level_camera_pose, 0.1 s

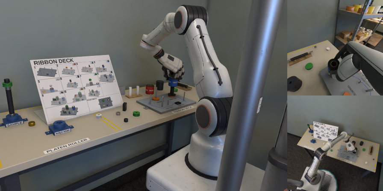R 201 316 1300, 13 88 45, 97 -1 -26, 30, tips 21 31 177, 22 101 178, 9 64 89, -15 61 80, -31 59 73. Base. Camera 450, 2 32 95, 100 -5 0
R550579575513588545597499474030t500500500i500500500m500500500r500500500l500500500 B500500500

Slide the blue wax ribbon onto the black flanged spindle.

R551579575513588545597499474015t502524495i503478495m500499500r501500499l501500500
